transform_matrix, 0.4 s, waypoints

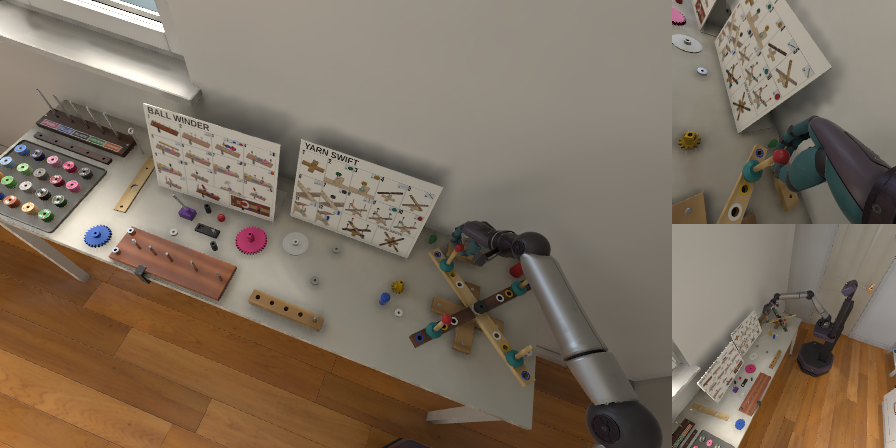R 701 268 181, 1 1 -100, 73 69 1, 15, tips 16 33 123, 24 64 125, 6 63 124, -10 43 56, -22 42 51. Base. Camera 119 525 1058, 50 10 -86, 35 -93 10
matrix: -0.687 0.727 0.006 0.701 0.727 0.687 0.006 0.268 0.000 0.008 -1.000 0.181; gripper: 0.015; thumb: 0.016 0.033 0.123; index: 0.024 0.064 0.125; middle: 0.006 0.063 0.124; ring: -0.010 0.043 0.056; little: -0.022 0.042 0.051
base: 0.000 0.000 0.000

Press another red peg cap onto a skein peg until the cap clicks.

matrix: -0.689 0.725 -0.003 0.696 0.725 0.689 0.000 0.264 0.002 -0.003 -1.000 0.203; gripper: 0.001; thumb: 0.016 0.049 0.119; index: 0.023 0.054 0.122; middle: 0.006 0.055 0.121; ring: -0.011 0.042 0.056; little: -0.021 0.041 0.052
